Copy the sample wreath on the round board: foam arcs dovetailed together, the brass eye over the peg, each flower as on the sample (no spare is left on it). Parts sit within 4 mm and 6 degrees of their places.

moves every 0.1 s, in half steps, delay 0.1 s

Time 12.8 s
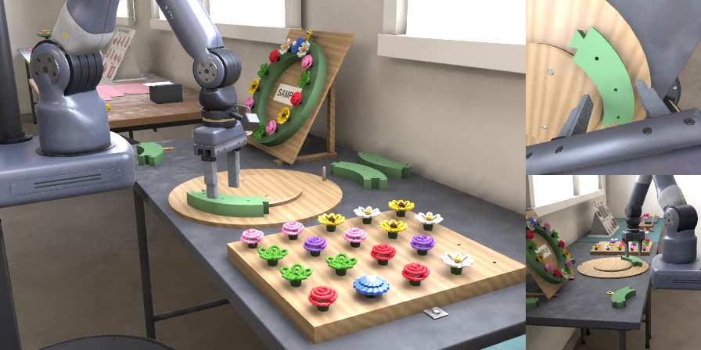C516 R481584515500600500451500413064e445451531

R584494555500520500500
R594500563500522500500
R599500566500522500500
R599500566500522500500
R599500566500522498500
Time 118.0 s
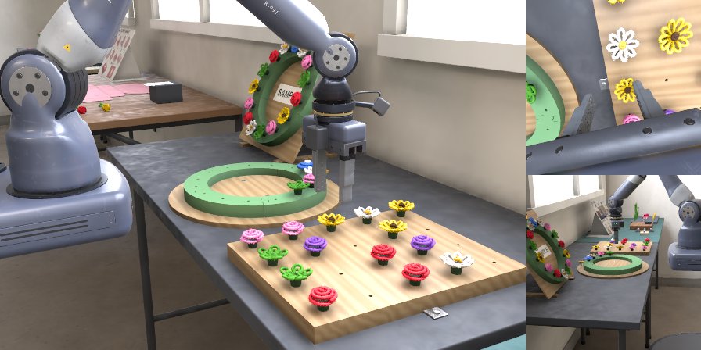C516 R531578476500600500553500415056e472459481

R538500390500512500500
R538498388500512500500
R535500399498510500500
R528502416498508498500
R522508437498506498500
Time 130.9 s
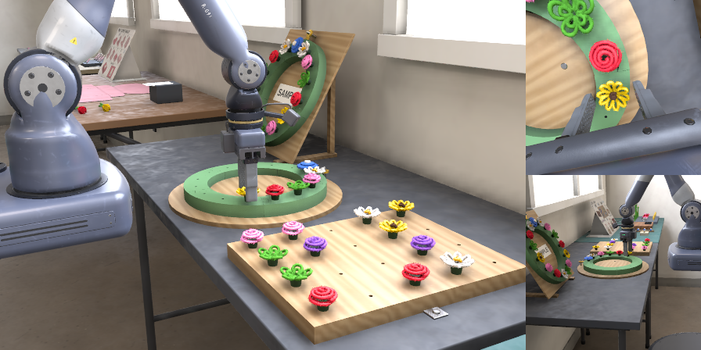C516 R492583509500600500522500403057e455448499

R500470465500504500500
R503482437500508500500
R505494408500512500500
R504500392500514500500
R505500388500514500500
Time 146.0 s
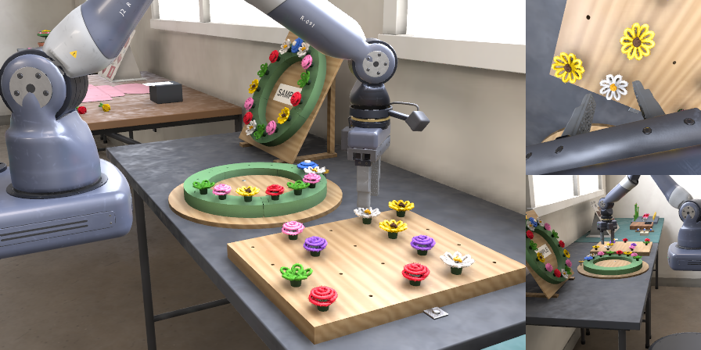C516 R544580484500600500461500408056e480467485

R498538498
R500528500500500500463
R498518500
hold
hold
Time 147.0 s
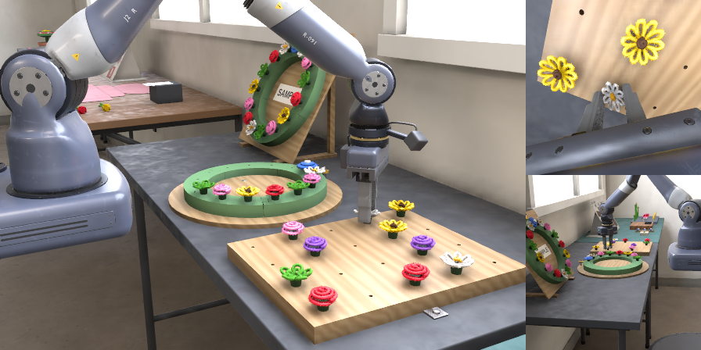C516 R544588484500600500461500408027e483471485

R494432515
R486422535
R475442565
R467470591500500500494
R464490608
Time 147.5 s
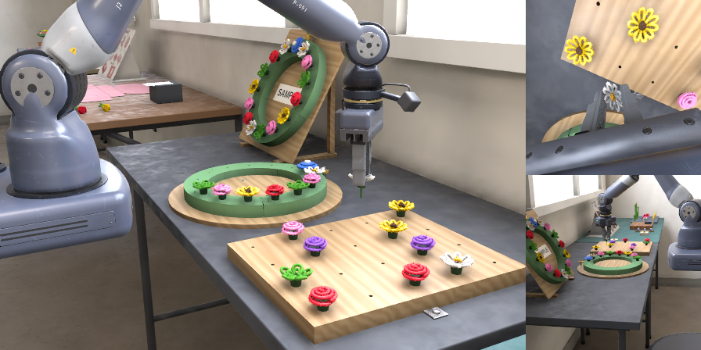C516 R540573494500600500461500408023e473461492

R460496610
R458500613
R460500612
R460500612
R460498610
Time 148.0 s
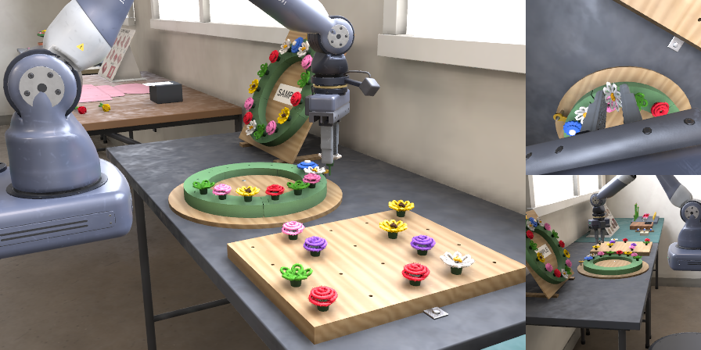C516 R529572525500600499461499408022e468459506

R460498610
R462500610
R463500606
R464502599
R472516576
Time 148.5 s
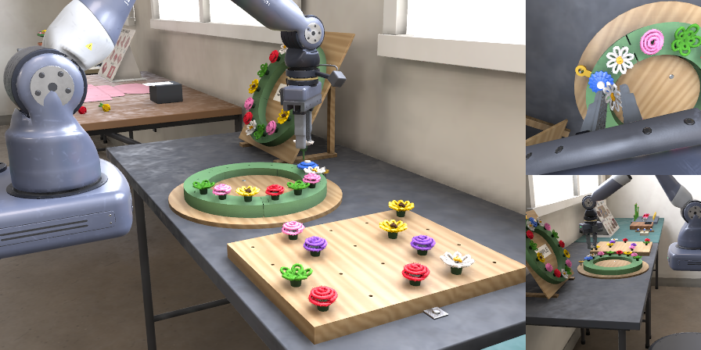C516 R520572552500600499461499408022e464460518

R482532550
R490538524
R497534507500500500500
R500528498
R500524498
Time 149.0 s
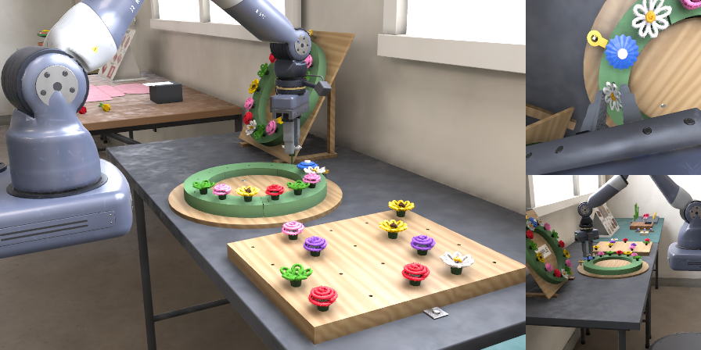C516 R516580564500600499461499408022e465465526

R500524498
R499524496
R497514496
hold
hold
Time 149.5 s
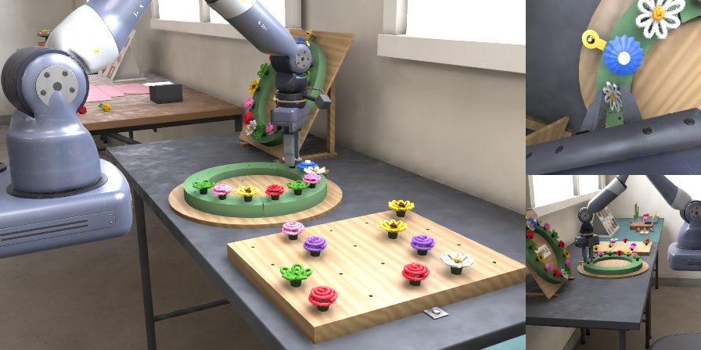C516 R516586564500600499461499408022e467468528

R500500498
hold
hold
R500500498500500500534
hold
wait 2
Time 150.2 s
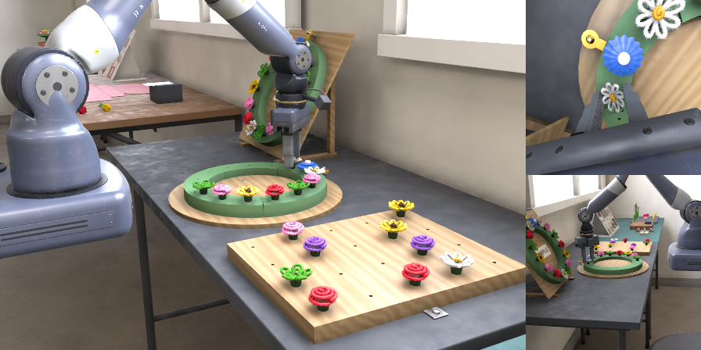C516 R516586564500600499461499408035e467469528

hold
hold
hold
R498484498
R498464498
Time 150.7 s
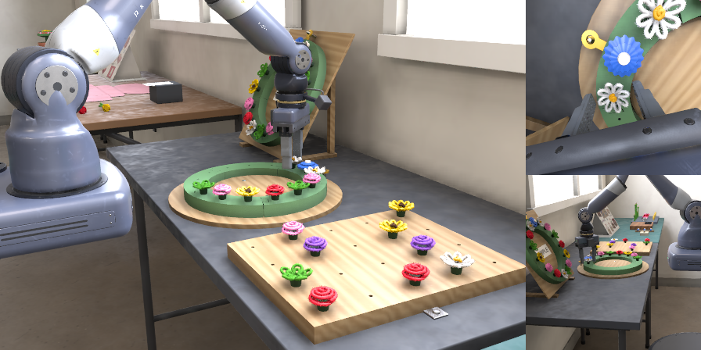C516 R516586564500600499461499408056e467469528

R502456486
R508466464500498500500
R517480432500496500500
R522492403500494500500
R526496382500492500500
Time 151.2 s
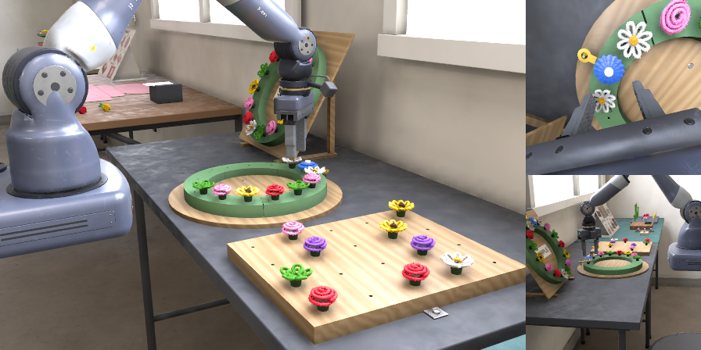C516 R519578551500600499464499407056e466462519

R529498375500492500500
R529498373500492500500
R529498375500492500500
R528498378500492500500
R530498377498492500500
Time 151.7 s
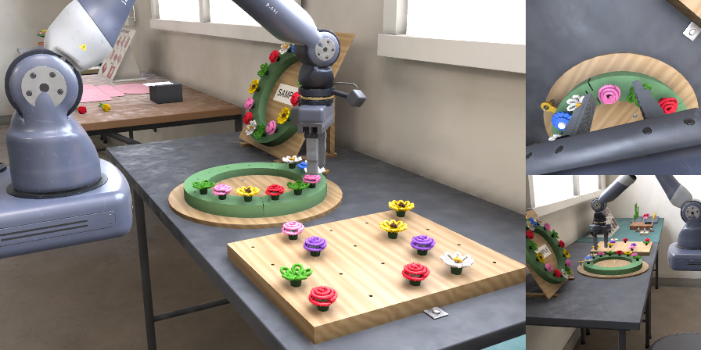C516 R527578517500600500471500404056e470459502

R529498375498492500500
R530500377498492500500
R528498378500492498500
R528498378500492498500
R530498377498492500500
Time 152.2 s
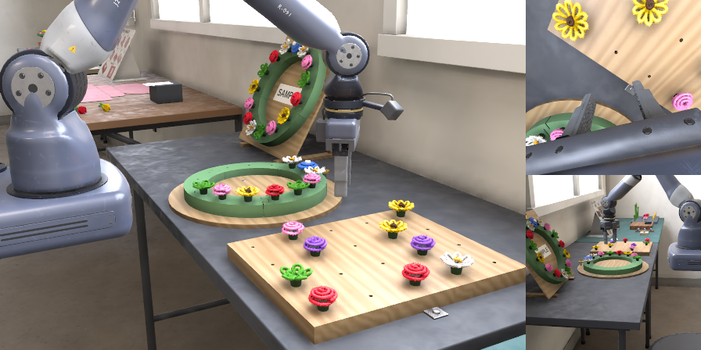C516 R535578488500600500478500403056e474460489

R529500375498492500500
R530498377500492498500
R528498378500492500500
R528498380498492500500
R528498380498492498500
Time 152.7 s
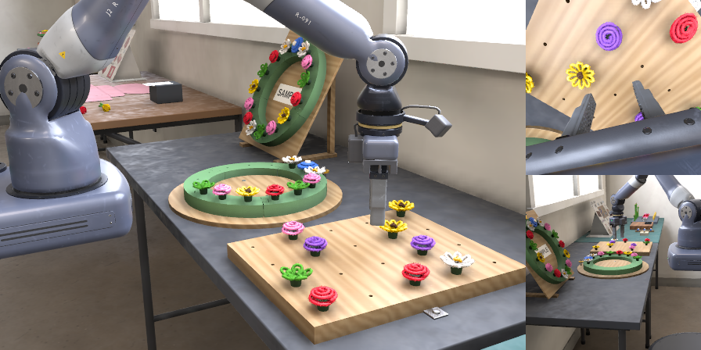C516 R544577451499600500486500401056e479468468

R527500386498494498500
R522502403500494500500
R516508428
R511514458498498500500
R505514481
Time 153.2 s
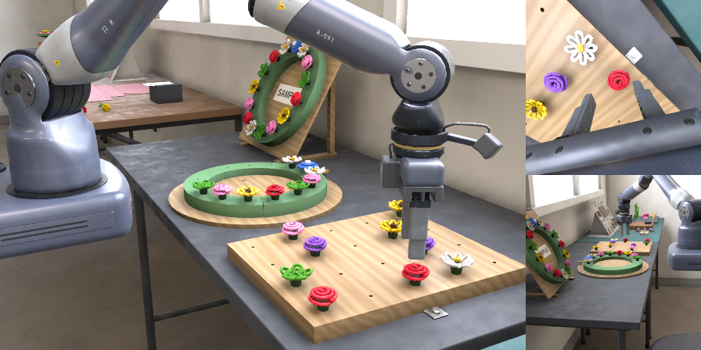C516 R549579429499600500490500400056e482477457

hold
R498500498500500498500
hold
hold
R498508502
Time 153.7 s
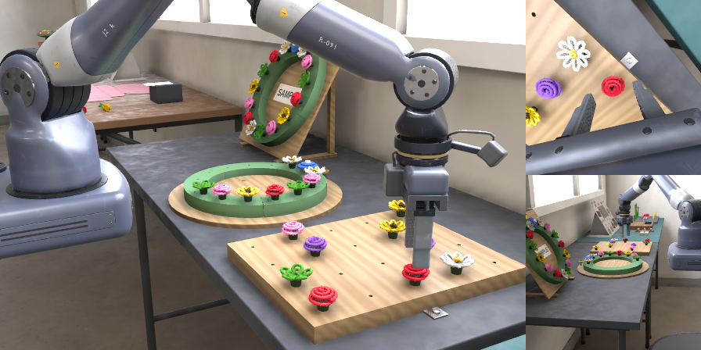C516 R550580427500600500491500400056e483479456

R498526502
R500536500
R500532500500500500463
R498522500
R498510500
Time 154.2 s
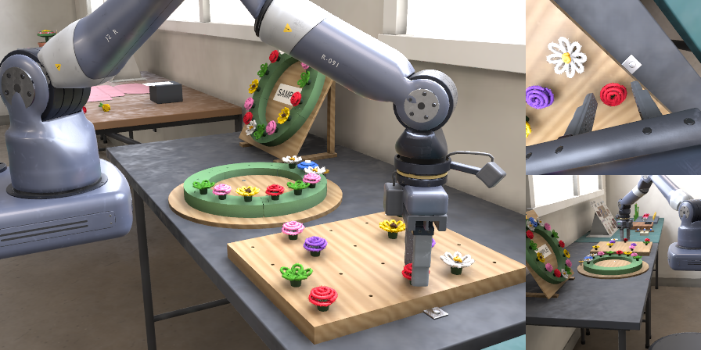C516 R550587427499600500491500400047e485483455

R498502500
hold
hold
hold
R498484500
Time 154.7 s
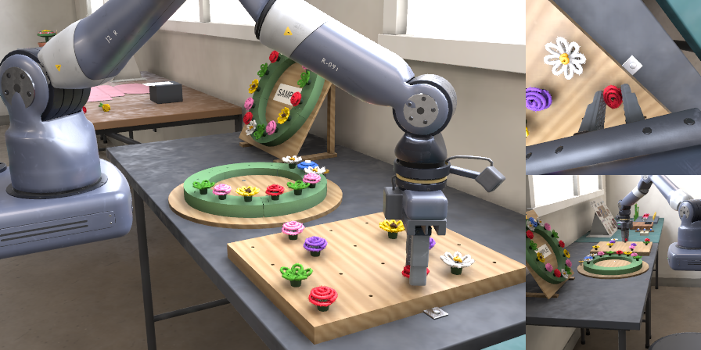C516 R550588427500600500491500400024e485483455

R498462502
R494436513
R488420535500500500496
R479432565
R468462597
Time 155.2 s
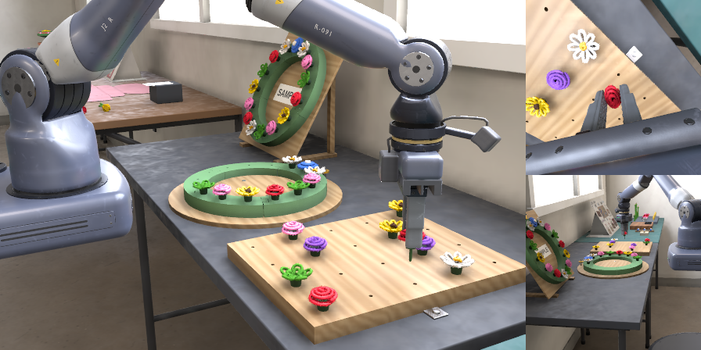C516 R548574432500600500491500400021e481475458

R463488616
R462496622
R462498620
R460498622
R460500622
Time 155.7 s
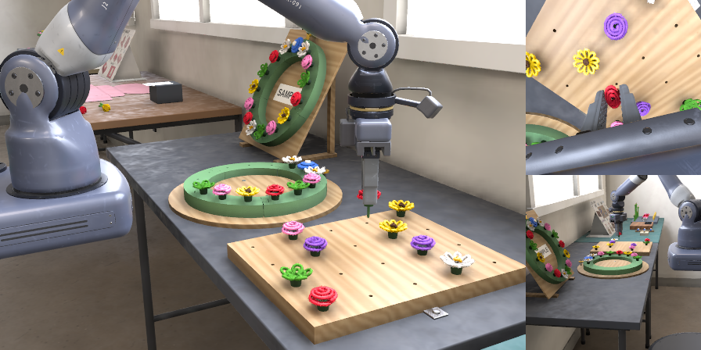C516 R539572463500600499491499400021e474462474

R460500622
R460500621
R460498621
R460498621
R462500620
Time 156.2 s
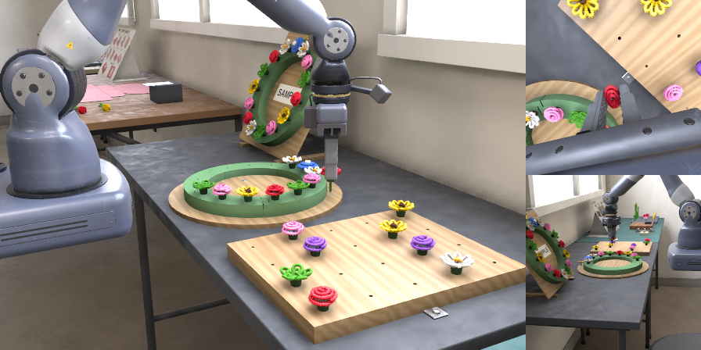C516 R528572496500600499491499400021e468456490

R462500620
R462498620
R462498620
R462500620
R462500620
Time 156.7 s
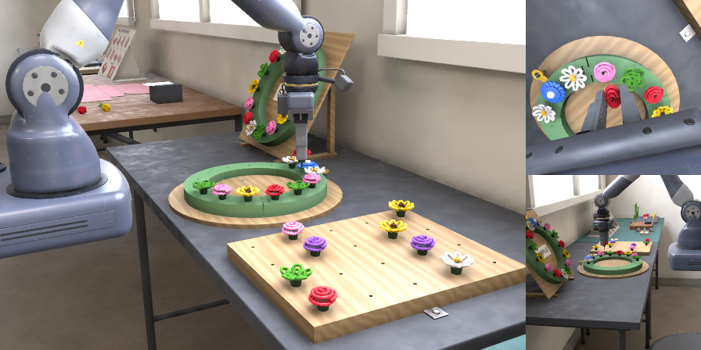C516 R517572529500600499491499400021e462454505

R461500618
R462500620
R463500616
R469508601
R475520579
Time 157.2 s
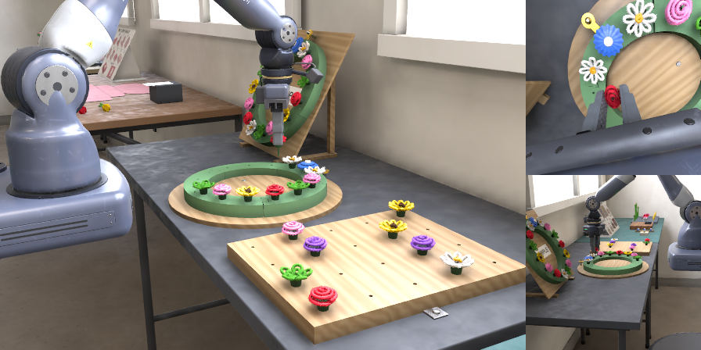C516 R506573563500600499491499400021e458458524

R484530549
R492536522
R499534504
R500530498
R499528496
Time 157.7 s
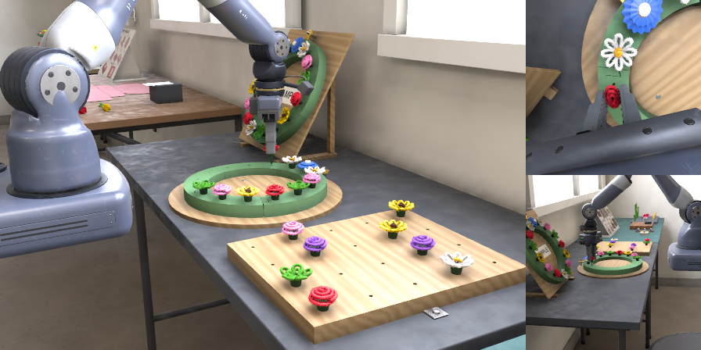C516 R504581570500600499491499400021e459463530

R499528496
R500520498
hold
hold
R500498498
hold
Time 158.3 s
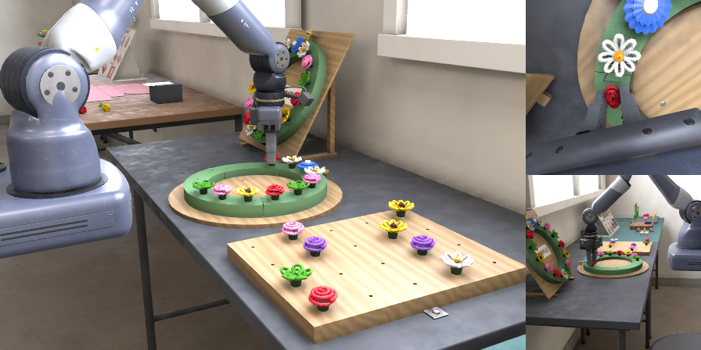C516 R504586570500600499491499400021e462466532

hold
hold
hold
R500500498500500500535
hold
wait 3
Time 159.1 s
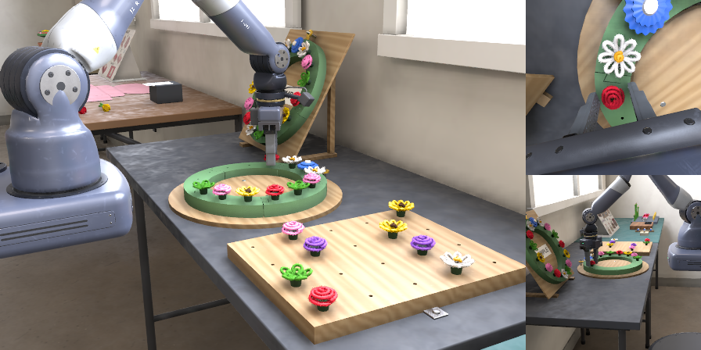C516 R504586570500600499491499400052e462466532

hold
R498488498
R498468498
R500458488
R501464467500498500500
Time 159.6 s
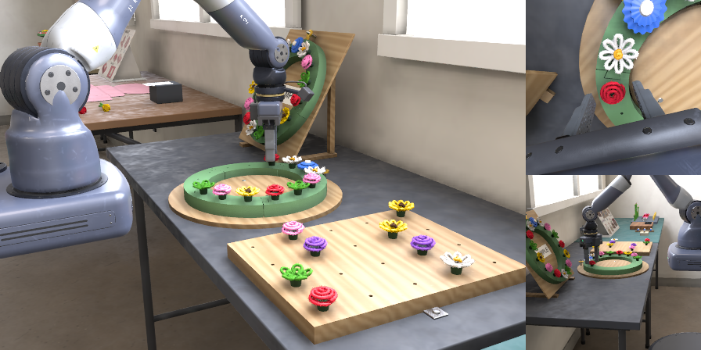C516 R504582570500600499491499400056e460464531

R501476437500496500500
R504488404500494500500
R504496382500492500500
R502498372500492500500
R502498372500492500500
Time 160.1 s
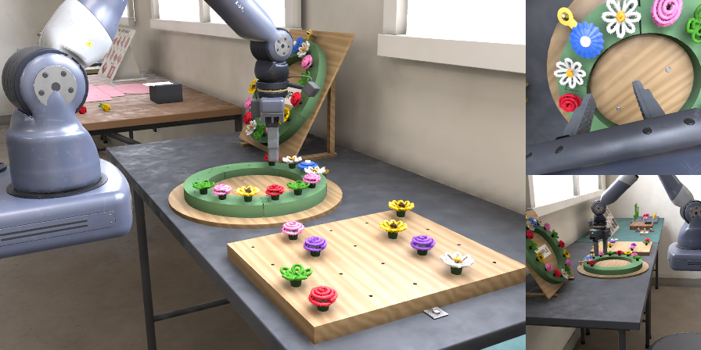C516 R505578547500600500496500400056e459457519

R502500372500492500500
R504500369498492500500
R504498371498492500500
R502498372498492498500
R502498372498492498500
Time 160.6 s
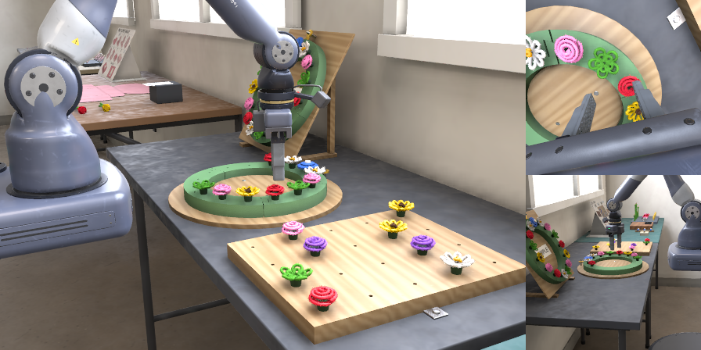C516 R506578513499600500504500400056e459451501

R504500371498492500500
R506500369500492500500
R504498369500492500500
R504498371498492500500
R504500369498490500500
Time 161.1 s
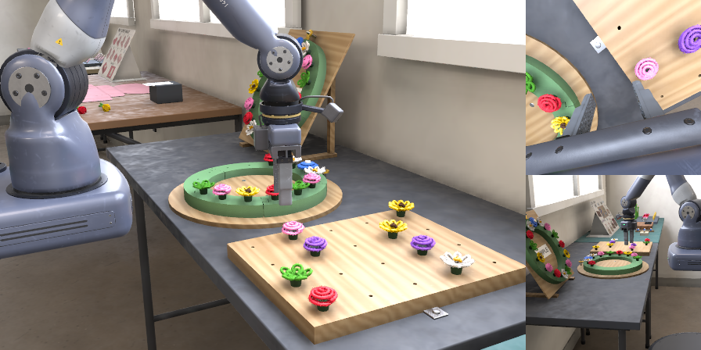C516 R507578479500600501511501401056e460450484

R506500369498490500500
R504498369498492500500
R504498371498492498500
R506500379498492498500
R504502396498494500500
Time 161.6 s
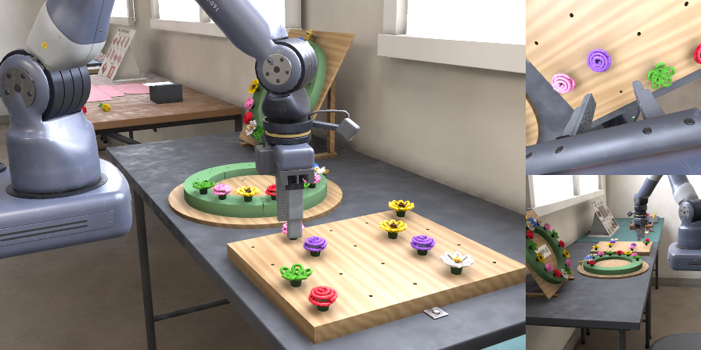C516 R509578441500600501520501402056e461454464

R504506418498496500500
R503514447498496500500
R501516471
hold
hold
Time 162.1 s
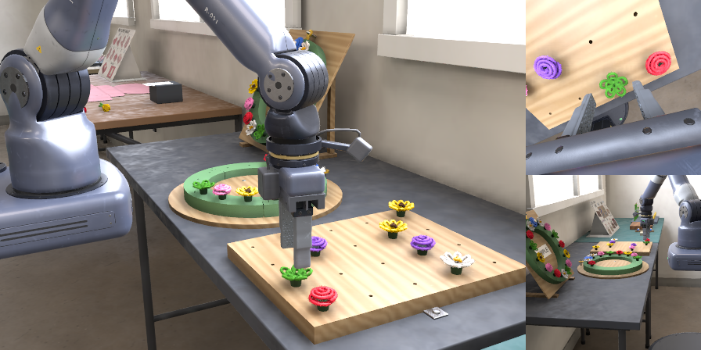C516 R510580429500600500523500403056e462458457

hold
hold
R500518500
R500534500
R500538500
R500530500500500500463
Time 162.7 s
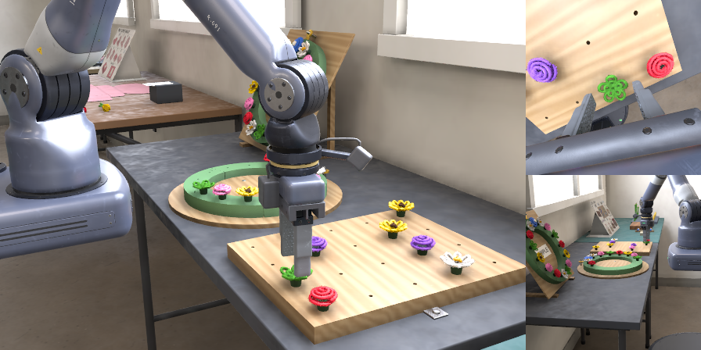C516 R510584429500600500523500403056e465460455

R498518500
R498508500
hold
hold
hold
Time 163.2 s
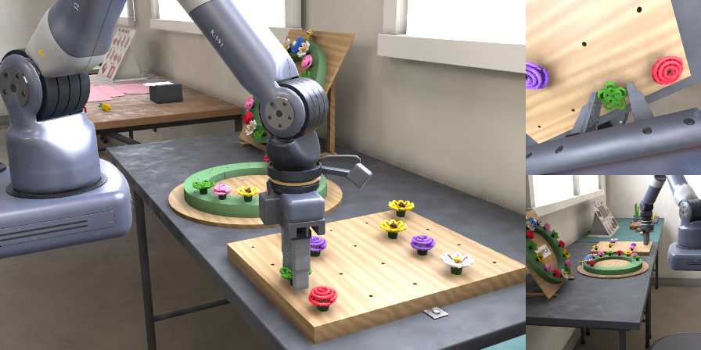C516 R510589428500600500523500403034e467462454

R500496502
R500476502
R499452504
R495432519
R493422542
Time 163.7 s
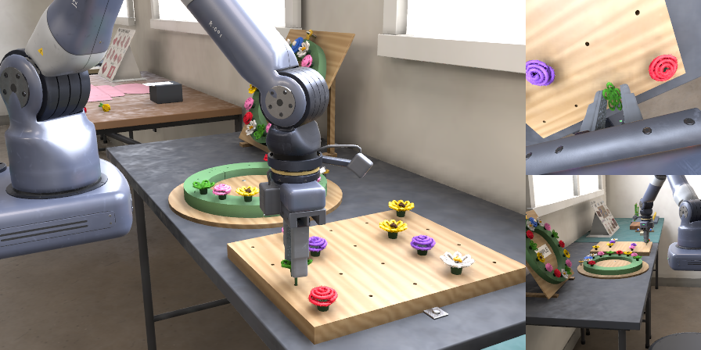C516 R510582429500600500522500403023e462457458

R491442577500500500495
R488472606
R486494618
R482498623
R484500622
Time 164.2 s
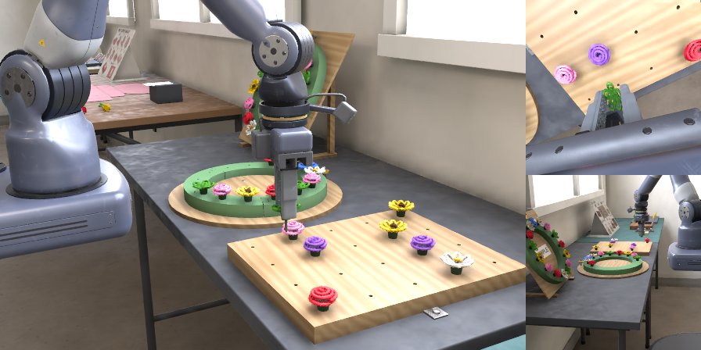C516 R507572451500600499522499403022e456449470

R485500624
R485500624
R484500622
R484502622
R485502624
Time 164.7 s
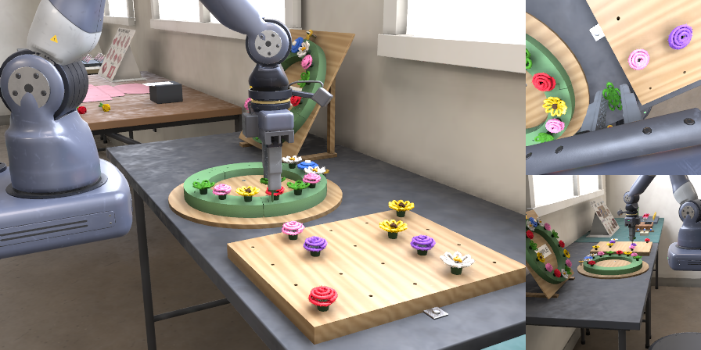C516 R503572483500600499522499403022e452446485

R484500622
R485500624
R484500622
R484500622
R487500624
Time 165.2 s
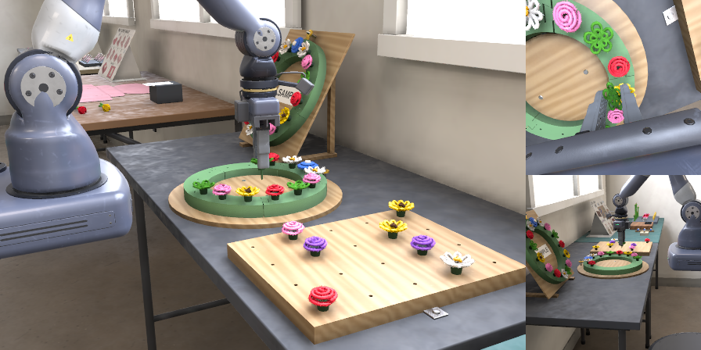C516 R498572516500600499522499403022e451446500

R487500624
R485500624
R485502624
R486502622
R487502614
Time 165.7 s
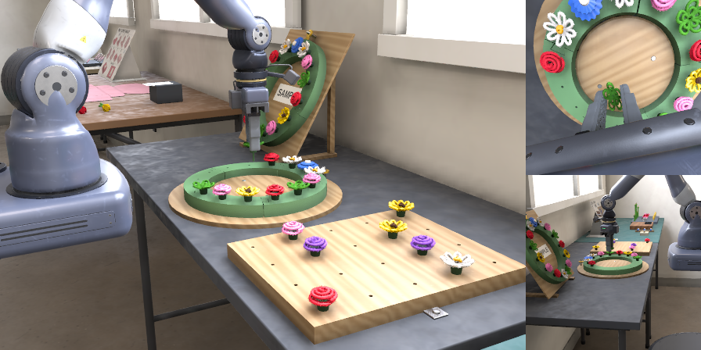C516 R494572550500600499522499403022e450450516

R490514593
R493530566
R498536535
R498536513
R500532500
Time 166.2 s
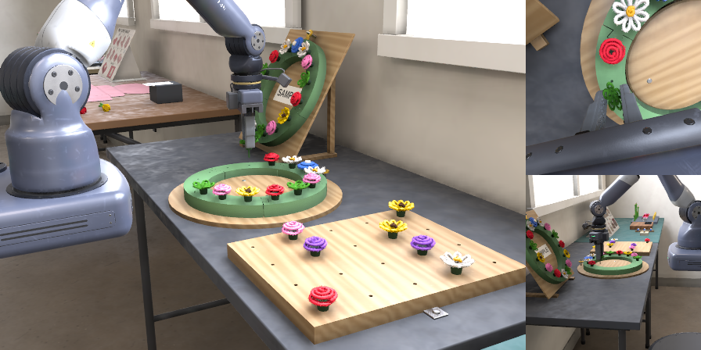C516 R491577571500600499522499403022e452458529

R500526498
R499526496
R499524496
R499514496
R500504498
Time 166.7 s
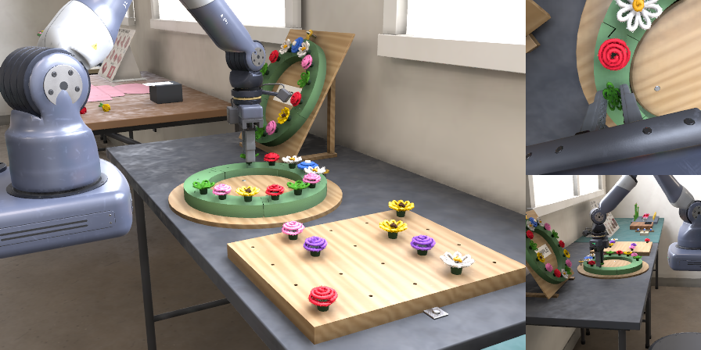C516 R491586571500600499523499403022e455462533

hold
hold
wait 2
R500498498500500500534
hold
hold
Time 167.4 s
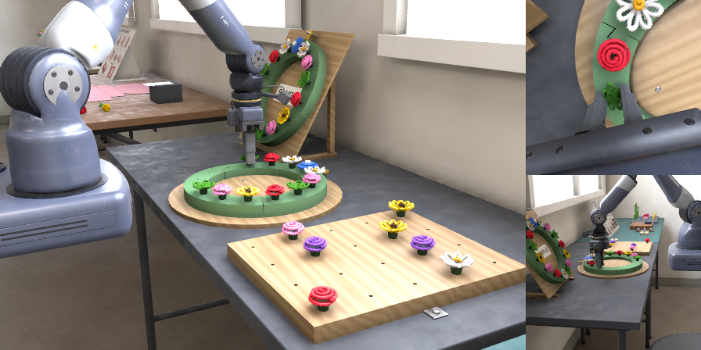C516 R491586571500600499523499403028e455462533

hold
hold
hold
R500498498
R500480498
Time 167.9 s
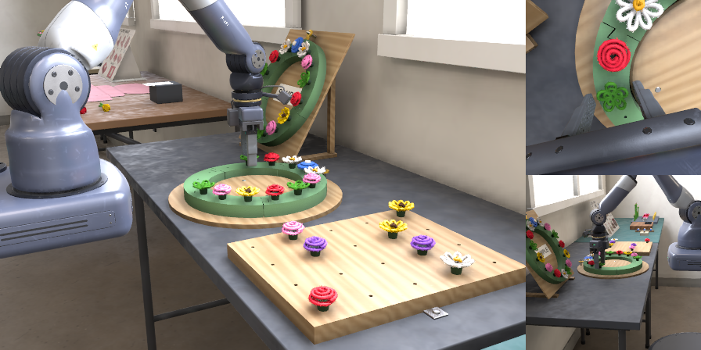C516 R491586571500600499522499403056e455462533

R502462498
R510460486500498500500
R522470472
R542482446500494500500
R562492424500492500500
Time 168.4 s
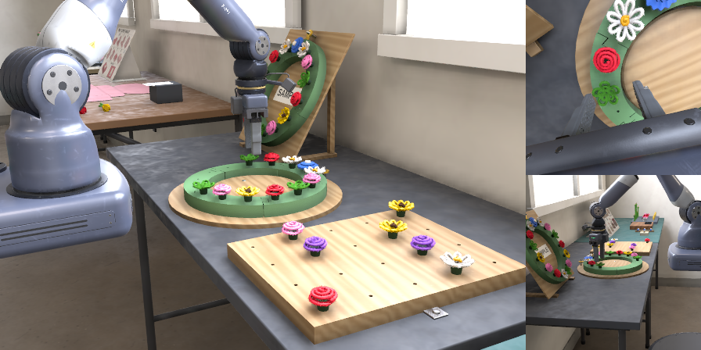C516 R495578568500600499524499403056e454458528

R574498410500490500500
R576498410500490500500
R576498408500490500500
R576498408500490500500
R576498408500490498500
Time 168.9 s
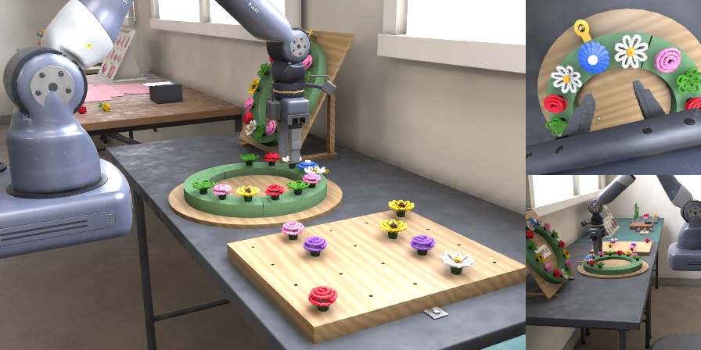C516 R515578544499600500533500406056e463459517

R576500408498490498500
R577500406498490498500
R578498408500490500500
R578498408500490500500
R578498408500490498500
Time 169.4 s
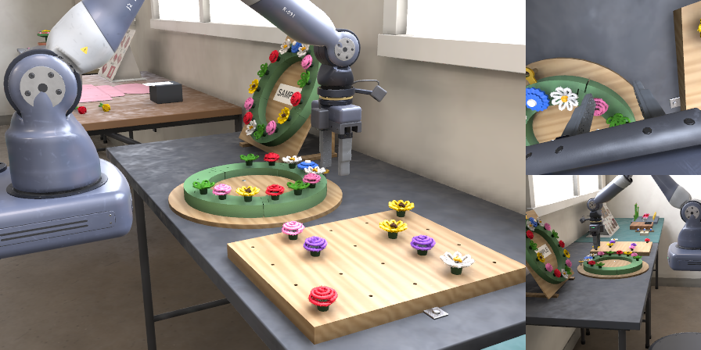C516 R536578519499600500542500409056e474463504

R576498408500490498500
R572498411500490498500
R564500422498492498500
R552504436498492500500
R535510457
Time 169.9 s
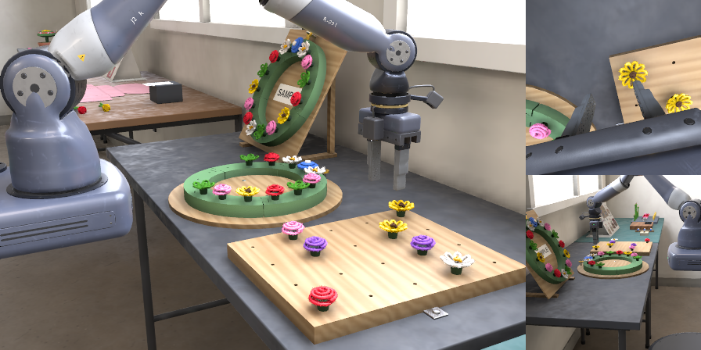C516 R556578496499600499550500413056e484473492

R520514474500498498500
R508510488
hold
hold
R498498500500500500500
hold
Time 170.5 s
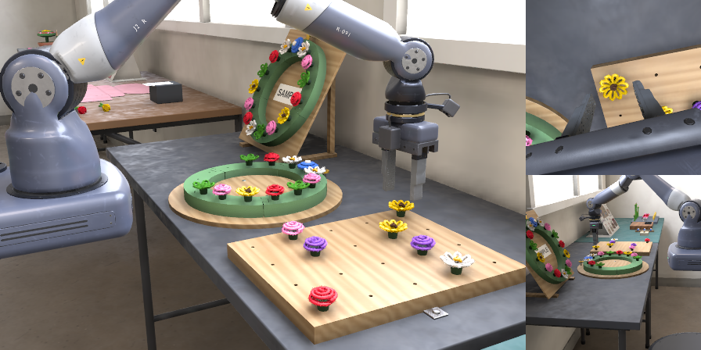C516 R560580492500600499551500414056e488478489

R498500498
R498514498
R498530498
R498536500
R500530500500500500463
R500518498
